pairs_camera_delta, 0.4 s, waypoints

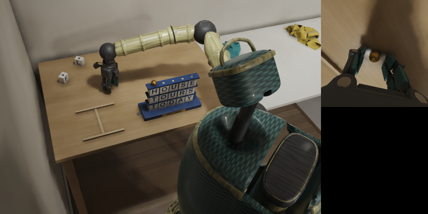R -272 -116 1628, -8 66 75, 48 -63 61, 54. Base. Camera 1178, 6 -66 -75

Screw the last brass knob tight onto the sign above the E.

position x=+0 y=+1 z=+0 rotation rx=-0.1 ry=+0.1 rz=+0.0 grip=-40
